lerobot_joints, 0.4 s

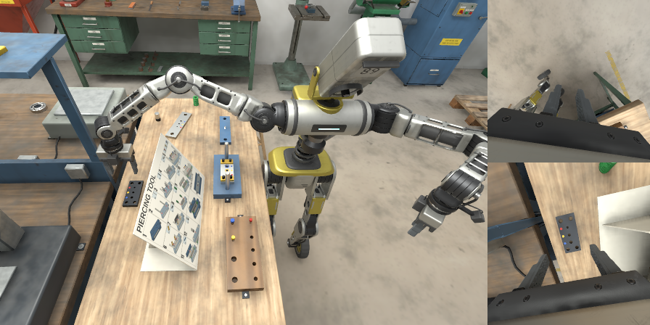R joints 23 117 -82 63 145 -61 112, 98 -740 151, 0 0 -100, -1 100 0, 78. L joints 102 52 -89 108 99 -97 101, 419 219 244, 0 1 -100, 70 -71 0, 29. Torso joints 481. Base. Camera 781 -358 921, -68 8 -73, 6 100 5
{"right_j1.pos": 22.8, "right_j2.pos": 117.3, "right_j3.pos": -81.8, "right_j4.pos": 63.3, "right_j5.pos": 145.1, "right_j6.pos": -60.8, "right_j7.pos": 112.4, "right_grip.pos": 71, "left_j1.pos": 101.5, "left_j2.pos": 52.0, "left_j3.pos": -89.5, "left_j4.pos": 107.9, "left_j5.pos": 99.4, "left_j6.pos": -97.2, "left_j7.pos": 101.2, "left_grip.pos": 26, "t1.pos": 481.2, "forward.pos": 0.0, "left.pos": 0.0, "turn_left.pos": 0.0}

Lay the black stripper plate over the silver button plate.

{"right_j1.pos": 27.2, "right_j2.pos": 113.9, "right_j3.pos": -85.2, "right_j4.pos": 62.7, "right_j5.pos": 142.3, "right_j6.pos": -58.4, "right_j7.pos": 113.6, "right_grip.pos": 71, "left_j1.pos": 101.6, "left_j2.pos": 51.9, "left_j3.pos": -89.5, "left_j4.pos": 107.8, "left_j5.pos": 99.5, "left_j6.pos": -97.3, "left_j7.pos": 101.2, "left_grip.pos": 26, "t1.pos": 480.6, "forward.pos": 0.3, "left.pos": 0.0, "turn_left.pos": 0.0}
